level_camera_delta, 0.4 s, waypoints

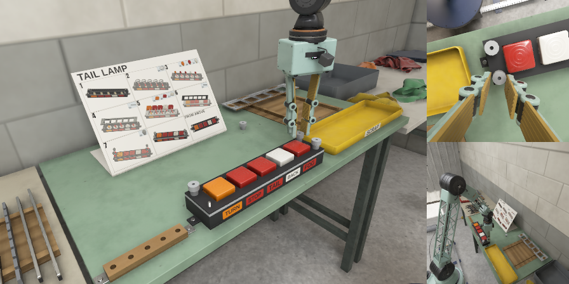R 225 361 755, 0 100 -1, -96 -1 -27, 28. Base. Camera 444, -2 46 89, 100 5 0

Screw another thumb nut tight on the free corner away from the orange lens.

R502500491502500500491
